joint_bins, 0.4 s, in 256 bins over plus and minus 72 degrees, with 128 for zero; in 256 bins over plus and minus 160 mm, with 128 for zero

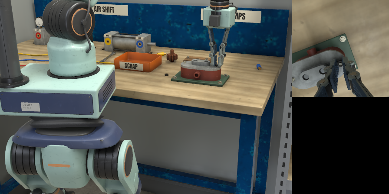R joints 32 39 -26 93 21 53 135, 365 -413 80, 1 0 -100, -37 -93 0, 12. Torso joints 358. Camera -1048 -367 487, 92 14 -36, 14 -99 -2

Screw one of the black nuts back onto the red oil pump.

128 128 128 128 128 128 128 50 128
